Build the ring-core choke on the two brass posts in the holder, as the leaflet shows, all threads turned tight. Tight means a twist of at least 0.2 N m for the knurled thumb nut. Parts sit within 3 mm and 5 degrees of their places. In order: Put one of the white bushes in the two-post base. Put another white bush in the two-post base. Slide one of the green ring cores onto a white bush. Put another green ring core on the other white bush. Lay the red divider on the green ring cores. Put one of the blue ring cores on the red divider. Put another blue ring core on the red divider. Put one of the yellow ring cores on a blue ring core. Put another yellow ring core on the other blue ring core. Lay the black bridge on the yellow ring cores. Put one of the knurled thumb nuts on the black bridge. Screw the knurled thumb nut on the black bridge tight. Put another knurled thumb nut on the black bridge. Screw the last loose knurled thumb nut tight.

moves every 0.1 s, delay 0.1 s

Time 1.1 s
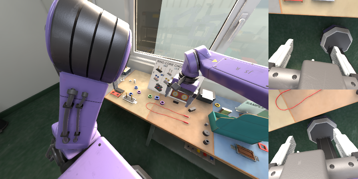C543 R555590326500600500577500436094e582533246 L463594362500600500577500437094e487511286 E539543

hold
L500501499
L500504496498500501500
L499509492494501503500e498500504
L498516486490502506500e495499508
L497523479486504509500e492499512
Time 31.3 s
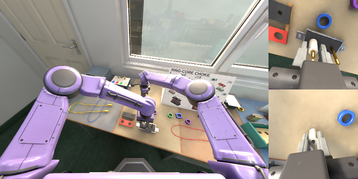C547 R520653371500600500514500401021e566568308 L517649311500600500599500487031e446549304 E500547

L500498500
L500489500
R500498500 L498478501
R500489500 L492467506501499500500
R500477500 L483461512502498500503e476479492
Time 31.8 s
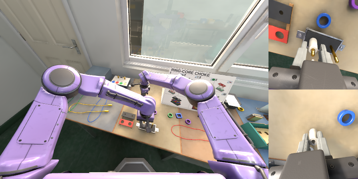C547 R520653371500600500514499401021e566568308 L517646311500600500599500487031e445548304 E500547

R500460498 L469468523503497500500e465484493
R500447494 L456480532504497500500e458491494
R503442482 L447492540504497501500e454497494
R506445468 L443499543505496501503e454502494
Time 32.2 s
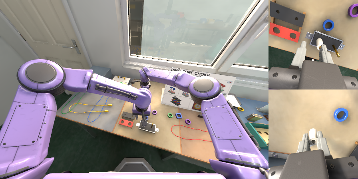C547 R520643371500600500514500401021e568562307 L509636317500600503599500489034e436542301 E500547

R510456452 L442501544505496501500
R513468440 L442502543505496500500
R514479433 L441502543505496500500e459507490
R514486430 L441502543505495500503e461509490
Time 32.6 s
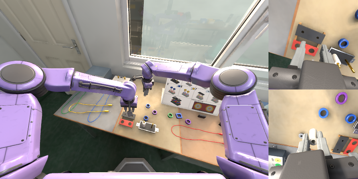C547 R523627359500600501514500401021e579548301 L491636331500600508600501493037e421543299 E500547

R514490428 L441502544506495501500e464509489
R515492428 L441503544506495501500e468511490
R515492428 L441503544506496501500e470512490
R515493428 L442502544505496501504e473513490
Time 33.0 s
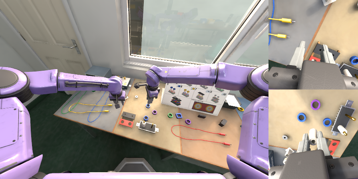C547 R527623337500600501514501401021e593541292 L473636345499599514600501498040e409546296 E500547

R514497430 L441502544505496501500e476514491
R513502435 L441503543505495500500e479514492
R510511452 L441502544506495500500e481514493
R506517471 L441502544506495500503e484515495
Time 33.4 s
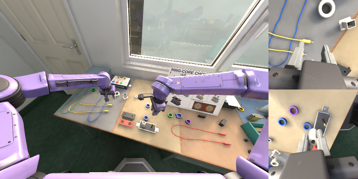C547 R531622315500600501514500401021e603538283 L454637359498598519600501503044e401550293 E500547

R503516487 L441502544506496501500e488515497
R501510495 L441503544506496501500e491516499
L441503544506496501500e494517501
L441502544506496500503e498517504
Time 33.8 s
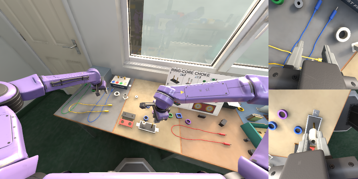C547 R533626308501600500514500401021e606539282 L436638373497597524600501508047e397555292 E500547

L441502544505496500500e502520507
L442504543505496500500e506522510
L446509541505496501500e511524513
L452515536505496501500e513528514
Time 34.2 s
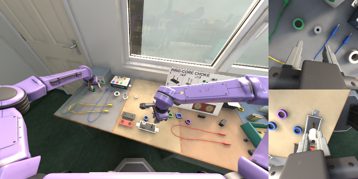C547 R533627308500600500514500401021e606539282 L417639387496596529599500512050e397562294 E500547

L467520526504497501500e513525512
L481522515503498500503
L493517507
hold
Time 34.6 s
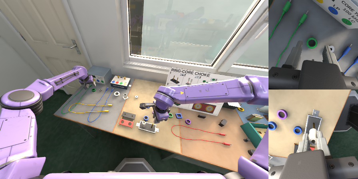C547 R533627308500600500514500401021e606539282 L404644397495594533599500516053e401570298 E500547

hold
L501501500
hold
hold
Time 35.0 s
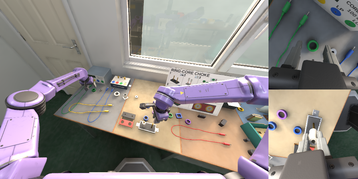C547 R533627308500600500514500401021e605539282 L404647397495594534599500516053e401571298 E500547

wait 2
R497505499
R494509499
R492513498
R493513499
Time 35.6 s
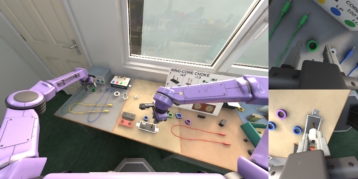C547 R532628308501600500514499401021e605539283 L404647397495594534599500516053e401571298 E500547

R495509499
hold
hold
hold
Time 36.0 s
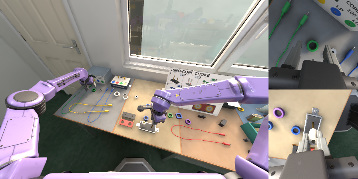C547 R531631307501600500514499401021e603540285 L404647397495594534599500516053e401571298 E500547

hold
R500501500
R500504500
R500506500
R500507500
R500507500
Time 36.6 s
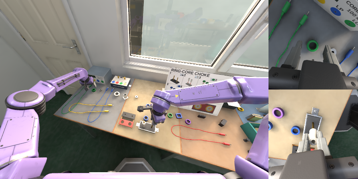C547 R530632307500600500514499401021e602541286 L404647397495594534599500516053e401571298 E500547

R500507500
R500507500
R500507500
R500507500
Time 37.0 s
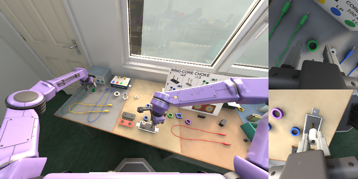C547 R530635307501600500514499401021e602542287 L404647397495594534599500516053e401571298 E500547

R500507500
R500507500
R501507500
R501507500
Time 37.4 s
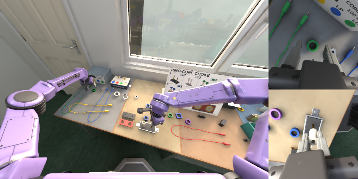C547 R530637307500600500514500401021e601542288 L404647397495594534599500516053e401571298 E500547

R500507500
R500507500
R500507500
R500507499
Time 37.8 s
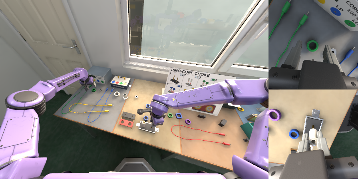C547 R530639307501600500514499401021e601543289 L404647397495594534599500516053e401571298 E500547

R500507499
R500507499
R500507500
R500507500
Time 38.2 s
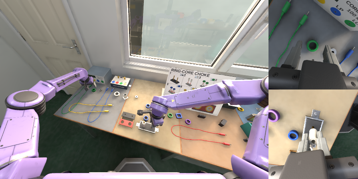C547 R530642307501600500514499401021e601544290 L404647397495594534599500516053e401571298 E500547

R500507500
R500507500
R500507500
R500507500
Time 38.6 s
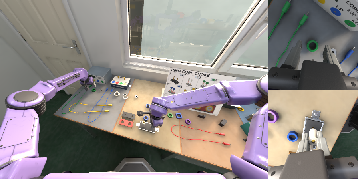C547 R530644307500600500514500401021e600545291 L404647397495594534599500516053e401571298 E500547

R500507500
R500507500
R500507500
R500507500
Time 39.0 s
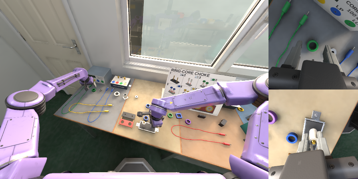C547 R530646307501600500514499401021e599546291 L404647397495594534599500516053e401571298 E500547

R500507500
R500507500
R500507500
R500505500
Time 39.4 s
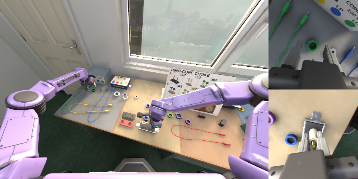C547 R530648307500600499514499401021e599548292 L404647397495594534599500516053e401571298 E500547

hold
R500500500
hold
hold
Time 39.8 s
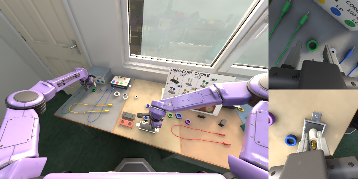C547 R530649308501600500514500401021e599548293 L404647397495594534599500516053e401571299 E500547

hold
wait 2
L500501500501497500500
L501504500502494501500
L501507499503489501500
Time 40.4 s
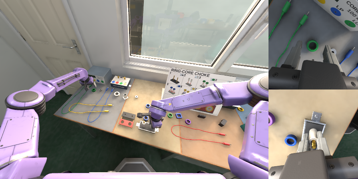C547 R530649307500600500514500401021e599548293 L404647397494594534598500517053e401571298 E500547

L501509499504486502500
L501509499505484501500
L501509500506484502500
L501512500504487501500
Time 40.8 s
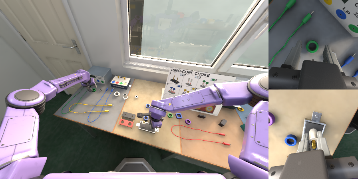C547 R530649307500600500514500401021e599548293 L404650397487592537595500532053e402570299 E500547

L500516500503492501500
L500519499
L500520499501498500500
L500515500
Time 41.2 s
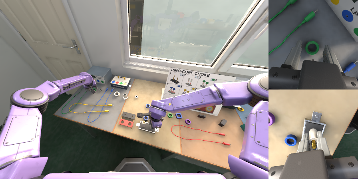C547 R530649307500600500514500401021e599548293 L404655397483591539591500541053e403570300 E500547

hold
hold
L500501500500500500460
L500500500500500500460
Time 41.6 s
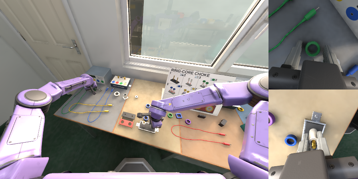C547 R530649307500600500514500401021e599548293 L404658397483591539591500541053e404572300 E500547

L500500500500500500460
L500500500500500500490
L500500500500500500490
L500500500500500500490
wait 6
R500500500501500500510 L500489500
R500498500 L501476499e493488496
